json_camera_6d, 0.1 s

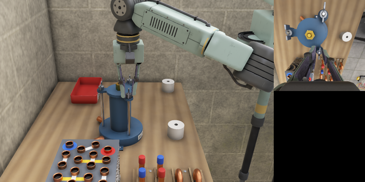R -25 -5 841, 0 89 45, 100 -3 8, 21. Base. Camera 568, 0 -89 -45
{"arm": {"position": [-0.025, -0.005, 0.841], "rotation": [-0.086, -0.450, 0.889, 0.996, -0.035, 0.079], "gripper": 0.021}, "base": [0.000, 0.000, 0.000]}

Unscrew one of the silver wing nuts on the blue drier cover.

{"arm": {"position": [-0.027, 0.000, 0.845], "rotation": [-0.544, -0.381, 0.748, 0.839, -0.242, 0.487], "gripper": 0.020}, "base": [0.000, 0.000, 0.000]}
